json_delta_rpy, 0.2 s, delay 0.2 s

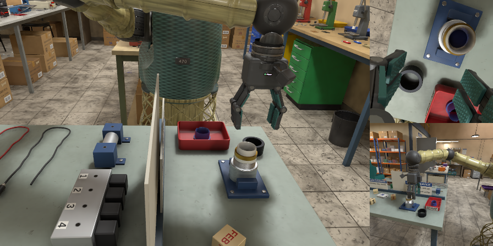R 744 146 989, 0 0 -100, 1 -100 0, 76. Base. Camera 1298 -52 1270, -88 6 -46, 5 100 4

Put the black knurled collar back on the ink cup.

{"arm": {"position": {"x": -18.7, "y": 9.3, "z": -27.4}}}
